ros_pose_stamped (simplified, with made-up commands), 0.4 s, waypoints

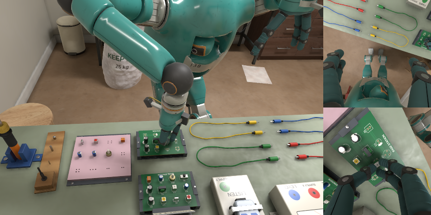R 448 -301 44, -11 5 -99, -65 76 11, 0, tips 0 -10 146, 12 11 147, -12 5 145. L 439 -2 297, 0 0 -100, 0 -100 0, 126, tips 0 75 145, 12 -74 147, -12 -74 147. Camera 815 -505 547, -67 32 -68, 37 93 7
right_pose: {position: {x: 0.4482, y: -0.3008, z: 0.0438}, orientation: {x: 0.347, y: -0.936, z: -0.044, w: 0.041}}
right_gripper: {position: 0.0003}
right_thumb: {thumb_x: 0.0000, thumb_y: -0.0095, thumb_z: 0.1456}
right_index: {index_x: 0.0115, index_y: 0.0110, index_z: 0.1471}
right_middle: {middle_x: -0.0115, middle_y: 0.0048, middle_z: 0.1448}
left_pose: {position: {x: 0.4391, y: -0.0025, z: 0.2971}, orientation: {x: 1.000, y: 0.000, z: 0.000, w: 0.000}}
left_gripper: {position: 0.1261}
left_thumb: {thumb_x: 0.0000, thumb_y: 0.0751, thumb_z: 0.1454}
left_index: {index_x: 0.0115, index_y: -0.0740, index_z: 0.1466}
left_middle: {middle_x: -0.0115, middle_y: -0.0740, middle_z: 0.1466}

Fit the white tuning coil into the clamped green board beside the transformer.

right_pose: {position: {x: 0.4481, y: -0.3008, z: 0.0399}, orientation: {x: 0.347, y: -0.936, z: -0.044, w: 0.041}}
right_gripper: {position: 0.0000}
right_thumb: {thumb_x: 0.0000, thumb_y: -0.0059, thumb_z: 0.1442}
right_index: {index_x: 0.0115, index_y: 0.0036, index_z: 0.1442}
right_middle: {middle_x: -0.0115, middle_y: 0.0049, middle_z: 0.1448}
